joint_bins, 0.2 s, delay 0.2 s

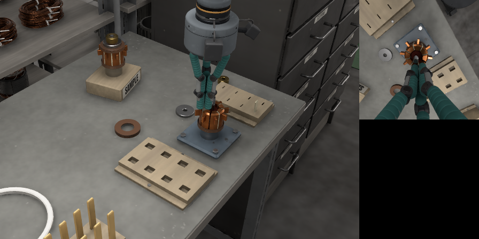R joints -18 6 31 102 -15 55 -93, 574 130 111, 0 0 -100, -100 -2 0, 3. Torso joints 735. Camera 247 849 689, 37 -69 -62, -86 -50 4

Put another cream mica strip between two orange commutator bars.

128 128 129 128 128 127 128 0 128
